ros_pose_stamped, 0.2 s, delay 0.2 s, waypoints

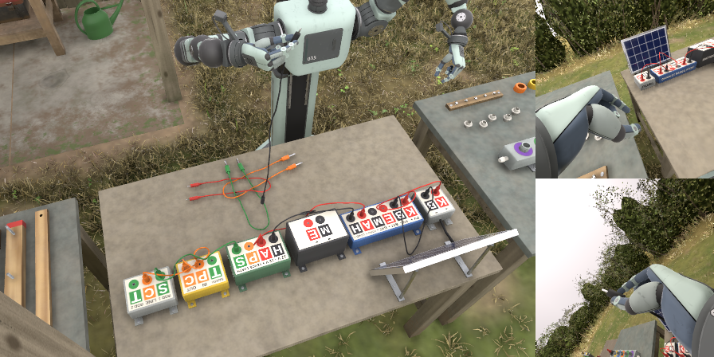R 518 -272 664, -1 96 29, 100 1 0, 1, tips 14 30 105, 13 50 106, 6 38 53, -9 36 47. L 347 373 254, 6 -54 -84, -99 -12 0, 14, tips 13 -21 104, 13 -58 105, 5 -37 62, -8 -34 56. Base. Camera 1259 -561 1238, -56 17 -81, 30 95 0
right_pose: {position: {x: 0.5176, y: -0.2718, z: 0.6639}, orientation: {x: -0.420, y: -0.425, z: -0.565, w: 0.569}}
right_gripper: {position: 0.0012}
right_thumb: {thumb_x: 0.0141, thumb_y: 0.0303, thumb_z: 0.1046}
right_index: {index_x: 0.0130, index_y: 0.0502, index_z: 0.1058}
right_middle: {middle_x: 0.0056, middle_y: 0.0379, middle_z: 0.0526}
right_ring: {ring_x: -0.0091, ring_y: 0.0360, ring_z: 0.0470}
left_pose: {position: {x: 0.3465, y: 0.3728, z: 0.2544}, orientation: {x: 0.717, y: -0.637, z: 0.213, w: 0.189}}
left_gripper: {position: 0.0142}
left_thumb: {thumb_x: 0.0126, thumb_y: -0.0207, thumb_z: 0.1044}
left_index: {index_x: 0.0127, index_y: -0.0582, index_z: 0.1051}
left_middle: {middle_x: 0.0053, middle_y: -0.0368, middle_z: 0.0624}
left_ring: {ring_x: -0.0084, ring_y: -0.0336, ring_z: 0.0556}
base: {forward: 0.0000, left: 0.0000, turn_left: 0.000}

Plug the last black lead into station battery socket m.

right_pose: {position: {x: 0.5171, y: -0.2707, z: 0.6645}, orientation: {x: -0.420, y: -0.426, z: -0.565, w: 0.569}}
right_gripper: {position: 0.0009}
right_thumb: {thumb_x: 0.0152, thumb_y: 0.0426, thumb_z: 0.1005}
right_index: {index_x: 0.0150, index_y: 0.0380, index_z: 0.1017}
right_middle: {middle_x: 0.0056, middle_y: 0.0379, middle_z: 0.0525}
left_pose: {position: {x: 0.3467, y: 0.3728, z: 0.2545}, orientation: {x: 0.717, y: -0.637, z: 0.213, w: 0.189}}
left_gripper: {position: 0.0150}
left_thumb: {thumb_x: 0.0130, thumb_y: -0.0204, thumb_z: 0.1044}
left_index: {index_x: 0.0126, index_y: -0.0579, index_z: 0.1050}
left_middle: {middle_x: 0.0053, middle_y: -0.0368, middle_z: 0.0622}
left_ring: {ring_x: -0.0084, ring_y: -0.0336, ring_z: 0.0554}
base: {forward: 0.0000, left: -0.0006, turn_left: 0.000}
